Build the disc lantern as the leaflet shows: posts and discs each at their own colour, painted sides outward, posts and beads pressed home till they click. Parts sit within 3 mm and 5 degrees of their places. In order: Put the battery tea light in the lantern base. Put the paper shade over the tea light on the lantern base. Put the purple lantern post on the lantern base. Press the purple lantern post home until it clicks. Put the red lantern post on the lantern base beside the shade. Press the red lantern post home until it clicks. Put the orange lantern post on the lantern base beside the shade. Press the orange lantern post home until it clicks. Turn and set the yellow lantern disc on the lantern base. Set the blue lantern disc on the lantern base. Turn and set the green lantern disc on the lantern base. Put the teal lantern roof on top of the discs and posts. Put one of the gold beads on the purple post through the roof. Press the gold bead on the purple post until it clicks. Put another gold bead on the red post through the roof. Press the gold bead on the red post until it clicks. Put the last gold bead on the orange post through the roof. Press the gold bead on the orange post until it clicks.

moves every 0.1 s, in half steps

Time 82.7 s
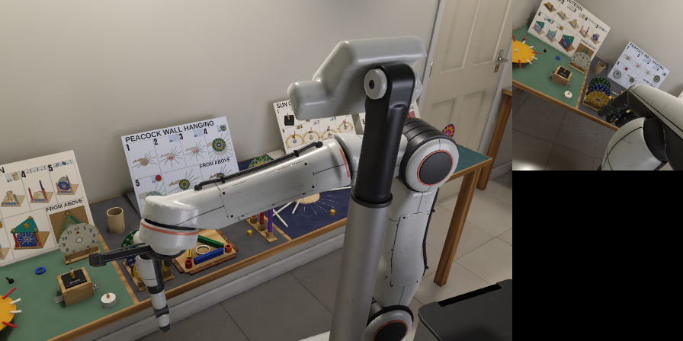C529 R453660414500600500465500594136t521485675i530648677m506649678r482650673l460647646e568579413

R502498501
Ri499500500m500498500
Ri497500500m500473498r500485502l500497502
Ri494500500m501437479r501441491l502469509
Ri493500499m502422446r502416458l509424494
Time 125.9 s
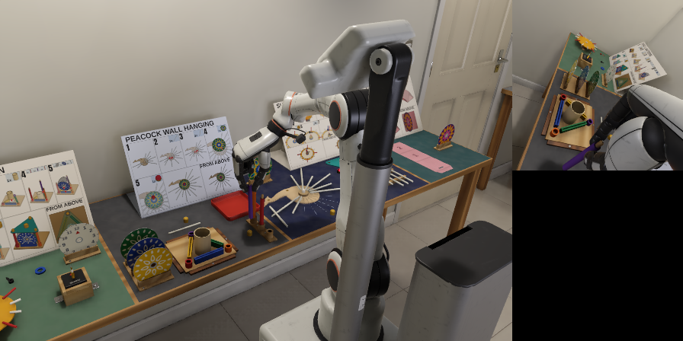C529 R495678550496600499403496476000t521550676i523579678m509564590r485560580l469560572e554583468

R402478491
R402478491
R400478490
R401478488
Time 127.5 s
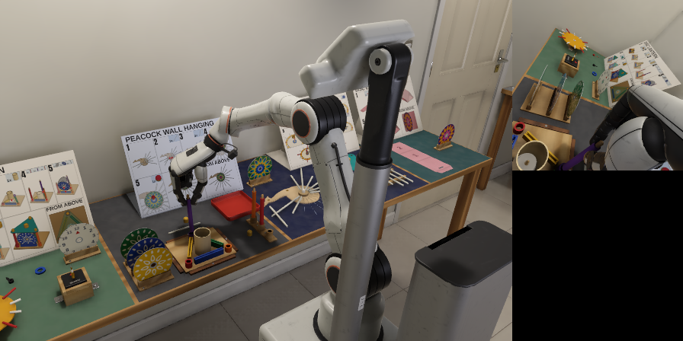C529 R449690546495600499403495476000t521550676i523579678m509564590r485560580l469560572e536591479

R507504500500500507500
R512506501500500510500
R511504502500502507500
hold
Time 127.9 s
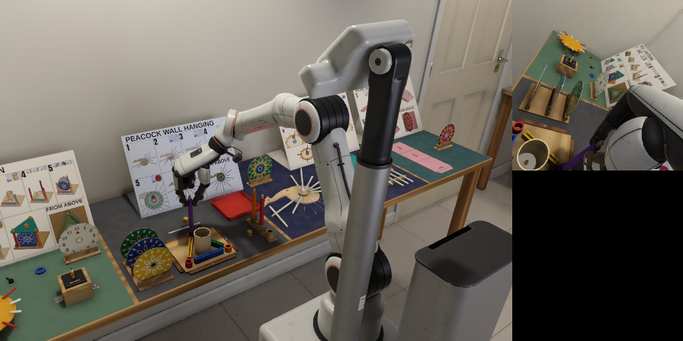C529 R450691546490600499403490477000t521550676i523579678m509564590r485560580l469560572e538590478

hold
hold
R502500497
R502504497500498500500
R502508497
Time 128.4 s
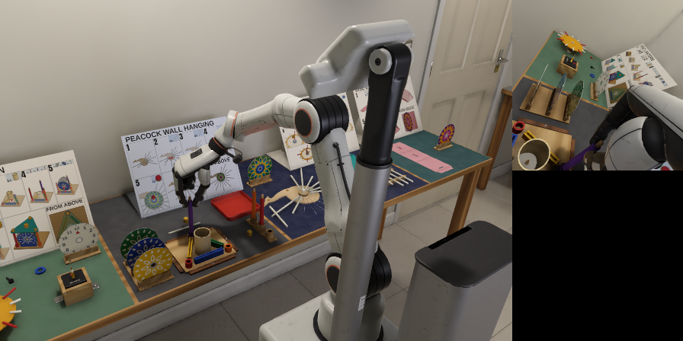C529 R450692546490600499403490476000t521550676i523579678m509564590r485560580l469560572e538590479

R504510498
R504508498
R501508498
R501508498
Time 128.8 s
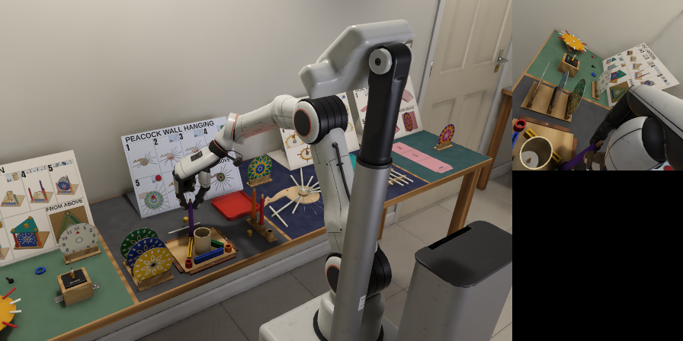C529 R450694546491600499403490476000t521550676i523579678m509564590r485560580l469560572e537591479

R501508498
R503508499
R503508499
R503508499
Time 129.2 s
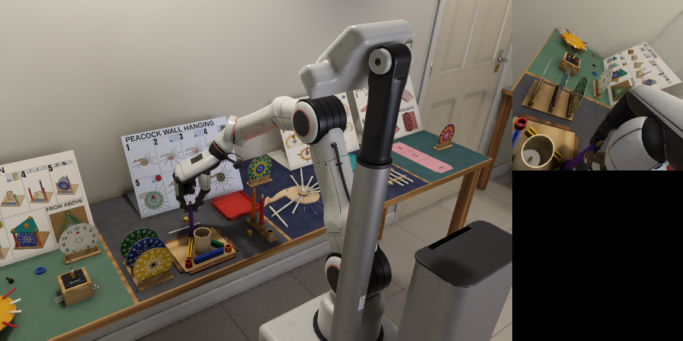C529 R450697546491600498403490476000t521550676i523579678m509564590r485560580l469560572e537591480

R501508498
R501506498
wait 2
Rt501508498i501493498
Rt499500500i500499500
Rt500499500i500501500
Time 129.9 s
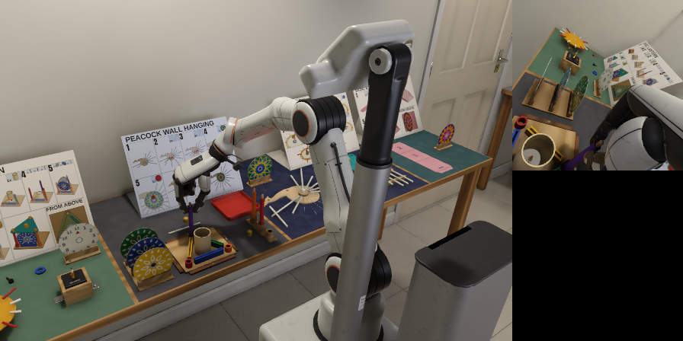C529 R450697546490600499403490477001t521550677i523580679m509564590r485560580l469560572e537592480

Rt500498500i500501500
Rt501498500i500502500
Rt501498500i500503500
Rt500495500i499507500m500498504r500499502l501497503
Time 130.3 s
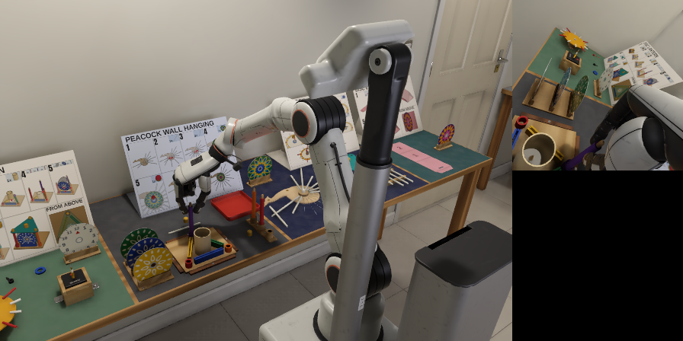C529 R450698546491600498403490476005t522547677i523582679m509564590r485560580l469560572e537592480

Rt500497500m500499505r500498509l500498504
Rt500499500i499504500m500498510l501497508
Rm500500507r500499505l500500505
R503492499t500501500m500500504r500500503l501500503
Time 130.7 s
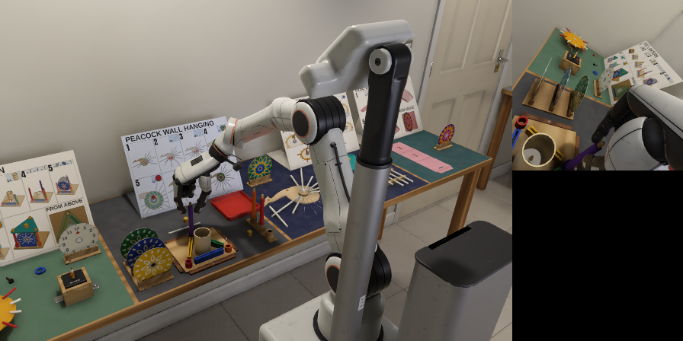C529 R450698546491600499403490476009t521545677i522588679m509562599r486558588l469556579e537592480

R503480499m500500503r500500503l501500502
R500470500m499500503l501500502
R496470499r500500503l500500502
R496480499m500500503r500500503l500500502
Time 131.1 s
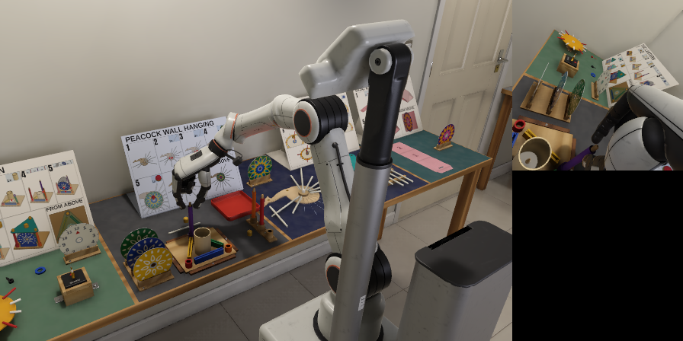C529 R450693546490600499403490476009t521545677i522588679m509562602r486558591l469557582e537591479

R498490499m500500503r500499502
Rl501499502
hold
Rm500500501
Rt500505500i501493500
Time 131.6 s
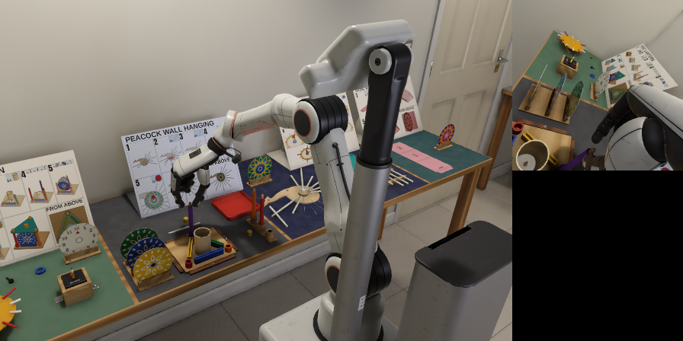C529 R449692546491600499403490476009t521545677i522588679m509562605r486557594l470556584e537591479

hold
Rt500505500i501493500
Rt500505500i501493500
Rt500505500i501493500
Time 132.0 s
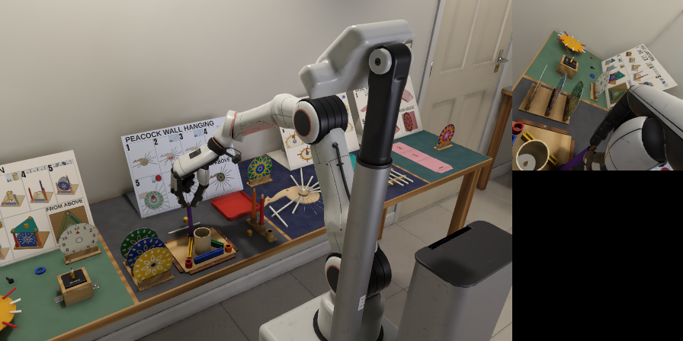C529 R449692546491600499403490476000t522551677i523580679m509562606r486557594l470556584e537591479

Rt500502500i500496499
Rt500505498i500494497m500500499r500500499
Rt501507497i501493497m500500496r500501497l500500497
Rt501509497i501492497m500499495r500500496
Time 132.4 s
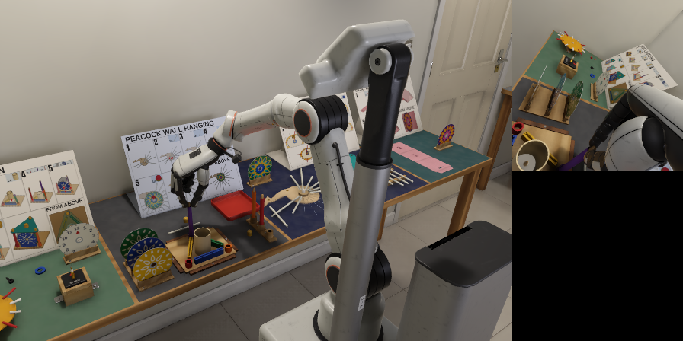C529 R449692546491600499403490476000t521552677i523577678m509562604r486557593l470556584e537591479

Ri501492498m500500495r500500496l501501496
Rt501508498i502490497m500500495r500500496l501501496
Rt501509498m500500496r500500496
Rt501510497i502489496m500500496r500501496l500501497
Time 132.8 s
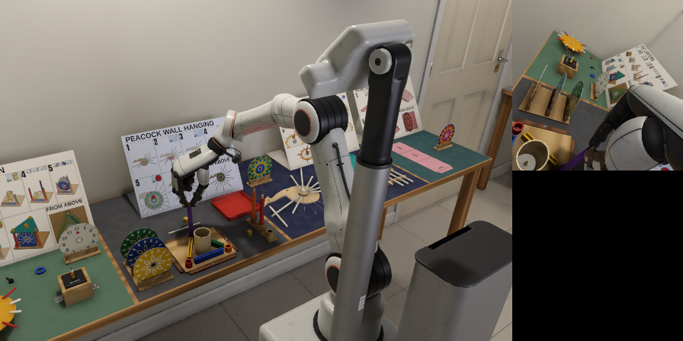C529 R449692546491600499403491476000t521553676i524577679m509562598r486557587l470557579e537590479

R501502498t501512497i501488496m500500496r500501496l500501497
R501508498
R501512498t502513496i502487495m500500496r500501496l500501497
R504518498
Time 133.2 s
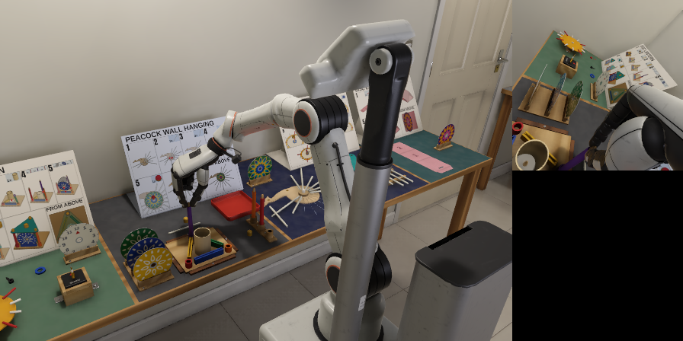C529 R449692546490600499403490477000t521554676i523577679m509562593r486558583l469558575e537591479

R504520498i502486495m500501497r500501497l500501497
hold
R502518497498500499500t501508498i501490497m500501498r499502499
Rt501505499i501492498m500500501r499501501l501499502
Rm500500503r500500503l501499503
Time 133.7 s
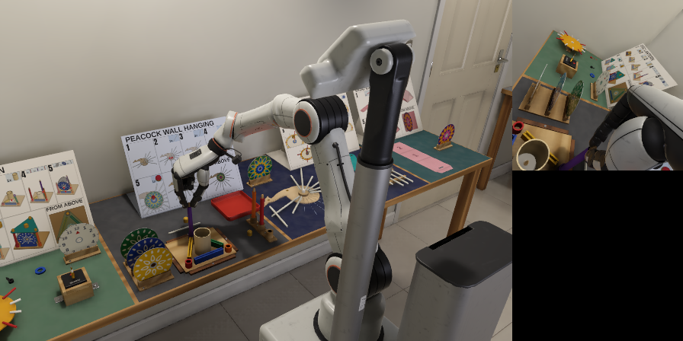C529 R449692546490600499403490477000t521553676i523577679m509563590r486560580l469559573e537591479

R501514498t501503499i501496499m500500502r500500501l500500501
R501508498t500501500i500500499m500500499r500500498l500501498
R502502497t500499500i500501500r500500498l500501498
R502496497t500499500i500502500
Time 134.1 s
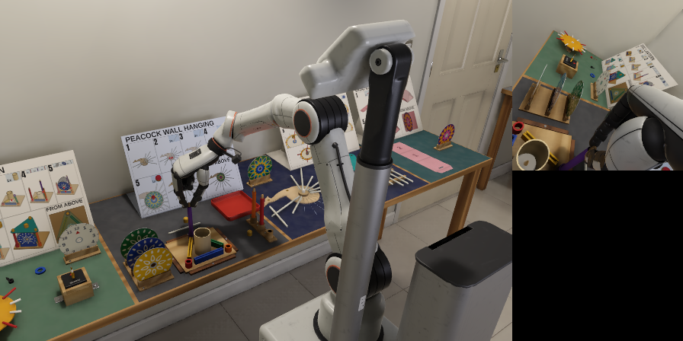C529 R449692546491600498403491477000t520552676i523578679m509563591r486559581l469559573e537591479

R501494498t500498500i499502500
R501494498t500498500i499503500
R501496498t501496500i499506500m500498504r500499503l501498503
Rt501495500m500497506r500499505l500499505
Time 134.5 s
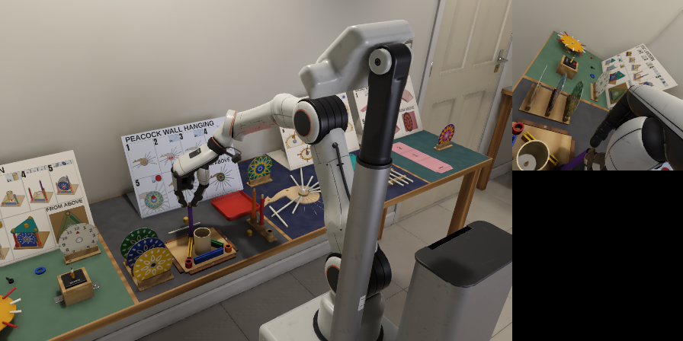C529 R449691546491600498403491477002t520549677i523581679m509563592r486559581l469559573e537591479

Rm500499510l501496506
R504482501t500496500i499504500r500499509l501498507
R509456501t500492500i499509500m500501506r500499507
R530436506501500498500t500487500i499513499r500499506l500501504
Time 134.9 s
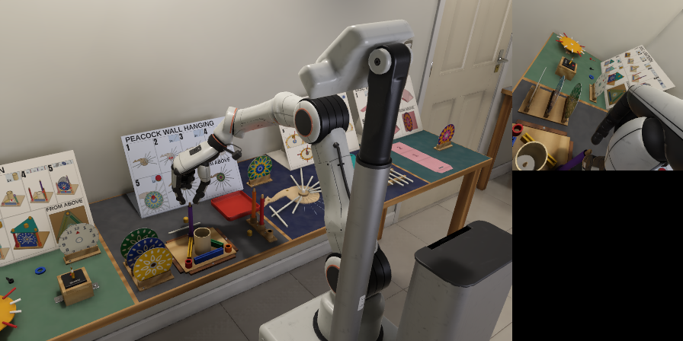C529 R450687546491600498403490477010t521543677i522587678m509561602r486557591l470555582e538590478

R560438514t500490500i499512500m499500503r500500503l501500502
R584454523499500497500t501495500i500507500l501500502
R597478528t500499500
R603496529498500496500l500500501
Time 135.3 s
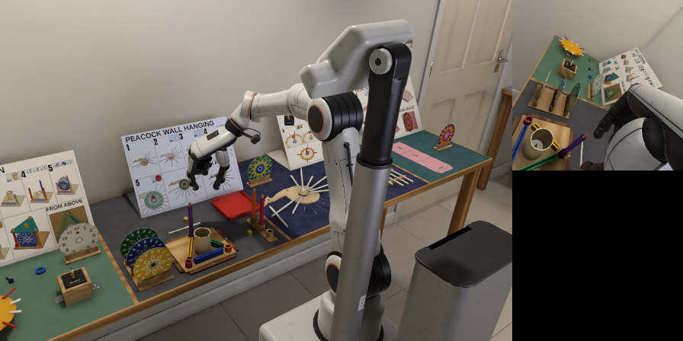C529 R469677551492600499403492477026t521533677i522598678m509562605r486557594l470555584e547586474

R606506529
R607506527499500494500
R607506527
R605506528
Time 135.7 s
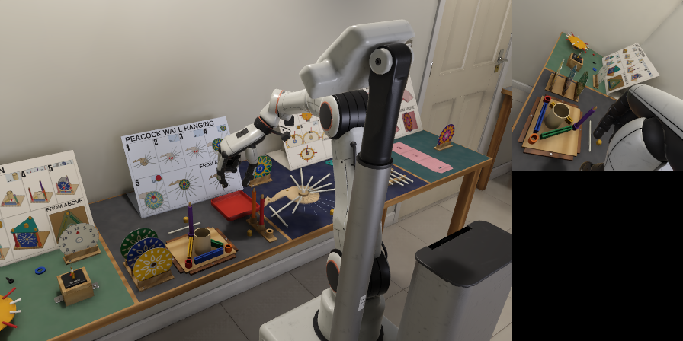C529 R491678558493600499403493477026t521533677i522599678m509562605r486557594l470555585e553586476

R605508528498498496500
R588514524499498494500
R559522516
R530520506
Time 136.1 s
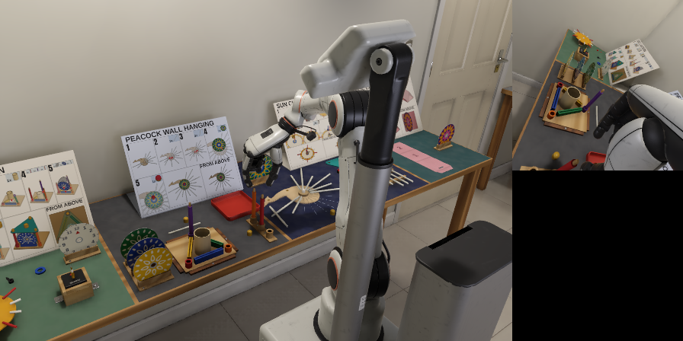C529 R506681562494600499403494476026t521533677i522599678m509562605r486557594l470555585e556587478

R513512502
R504502498499500497500
hold
R499498497
